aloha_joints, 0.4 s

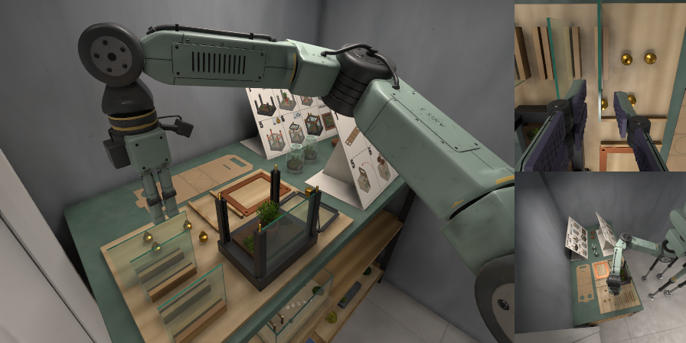R joints 25 109 -81 93 110 -98 -21, 692 213 160, -1 0 -100, 100 4 -1, 28. Torso joints 604. Base. Camera 312 295 444, 66 -53 -53, -63 -77 -1
[0.437, 1.909, -1.412, 1.628, 1.925, -1.706, -0.372, 0.23, 0.604, 0.000, 0.000, 0.000]

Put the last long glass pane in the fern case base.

[0.440, 1.889, -1.429, 1.652, 1.905, -1.683, -0.370, 0.15, 0.604, 0.000, 0.000, 0.000]
